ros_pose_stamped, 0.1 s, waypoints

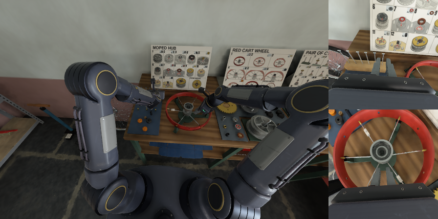R 509 -162 93, 20 37 -91, 87 -49 0, 15. L 626 105 137, 86 1 -50, 1 -100 0, 16. Base. Head 5 52. Camera 49 6 679, 61 5 -79, 9 -100 0
right_pose: {position: {x: 0.5088, y: -0.1620, z: 0.0928}, orientation: {x: -0.843, y: -0.493, z: -0.184, w: 0.110}}
right_gripper: {position: 0.0153}
left_pose: {position: {x: 0.6259, y: 0.1045, z: 0.1374}, orientation: {x: -0.867, y: -0.003, z: -0.498, w: 0.004}}
left_gripper: {position: 0.0157}
base: {forward: 0.0000, left: 0.0000, turn_left: 0.000}
head: {pan: 0.087, tilt: 0.906}

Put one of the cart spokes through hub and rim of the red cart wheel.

right_pose: {position: {x: 0.5087, y: -0.1616, z: 0.0937}, orientation: {x: -0.843, y: -0.493, z: -0.185, w: 0.110}}
left_pose: {position: {x: 0.6399, y: 0.1046, z: 0.1274}, orientation: {x: -0.866, y: -0.004, z: -0.500, w: 0.004}}
base: {forward: 0.0001, left: -0.0005, turn_left: 0.000}
head: {pan: 0.079, tilt: 0.905}
